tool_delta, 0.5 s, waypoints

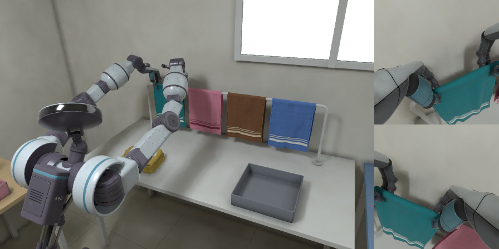R -76 646 1881, -14 97 19, 46 -11 88, 11, tips 21 42 154, 30 75 156, 5 73 155. L -241 650 1968, 24 97 0, -46 11 -88, 6, tips 21 -44 154, 30 -73 154, 5 -68 156. Base. Camera 1816, -2 44 90, 100 4 0

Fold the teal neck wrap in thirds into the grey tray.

R501499497500500500489t501513496i499490497m501495498 L501501495500500500494t501487496i499507498m501506498 B500500500
